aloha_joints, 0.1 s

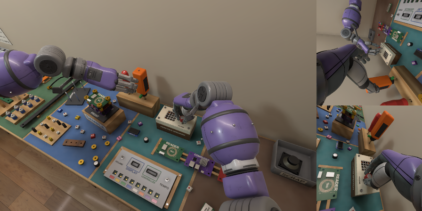R joints 72 23 -43 80 63 -72 -26, 575 -54 102, 0 0 -100, 49 87 0, 10, tips 15 33 124, 24 57 125, 6 60 125, -10 42 56. L joints 79 64 -57 116 84 -41 -66, 533 154 231, 71 -8 -70, 8 100 -3, 80, tips 15 1 124, 21 -94 125, 4 -94 126, -13 -95 122. Torso joints 455. Base. Camera 182 -197 630, 58 36 -74, 45 -89 -7
[1.374, 1.117, -0.987, 2.026, 1.469, -0.716, -1.147, 0.83, 0.015, 0.001, 0.124, 0.021, -0.094, 0.125, 0.004, -0.094, 0.126, -0.013, -0.095, 0.122, 1.258, 0.406, -0.758, 1.402, 1.097, -1.253, -0.457, 0.11, 0.015, 0.033, 0.124, 0.024, 0.057, 0.125, 0.006, 0.060, 0.125, -0.010, 0.042, 0.056, 0.455, 0.000, 0.000, 0.000]

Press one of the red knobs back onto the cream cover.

[1.373, 1.117, -0.987, 2.025, 1.469, -0.715, -1.148, 0.83, 0.015, 0.000, 0.125, 0.021, -0.095, 0.126, 0.004, -0.094, 0.126, -0.013, -0.095, 0.122, 1.256, 0.406, -0.757, 1.403, 1.097, -1.251, -0.457, 0.00, 0.017, 0.051, 0.118, 0.022, 0.048, 0.122, 0.006, 0.053, 0.121, -0.010, 0.042, 0.056, 0.455, 0.000, 0.000, 0.000]
